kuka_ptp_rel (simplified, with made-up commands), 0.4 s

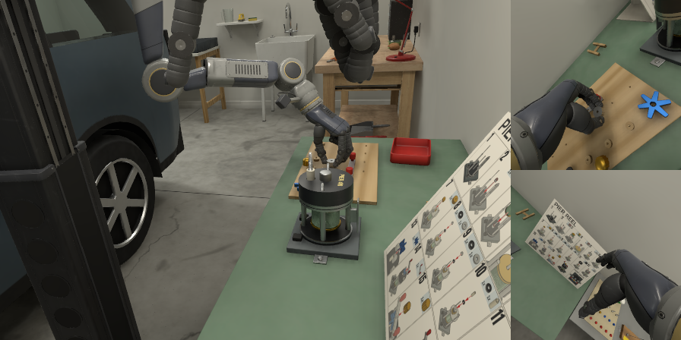R joints 92 49 -53 120 61 -100 1, 369 -393 1248, 0 0 -100, 100 0 0, 96, tips 15 -12 123, 21 106 124, 4 106 125, -13 107 122, -28 104 102. L joints -7 6 25 76 26 -55 -52, 478 229 903, 0 0 -100, -92 40 0, 16, tips 14 -30 125, 24 -60 126, 6 -62 125, -10 -43 56, -22 -42 51. Torso joints 817. Base. Camera 389 -649 1288, -11 90 -42, 99 8 -8

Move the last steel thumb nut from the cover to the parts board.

L: PTP_REL {A1 0.58, A2 0.75, A3 0.12, A4 -5.23, A5 1.51, A6 3.76, A7 -3.24}
L: GRIP(1.4)
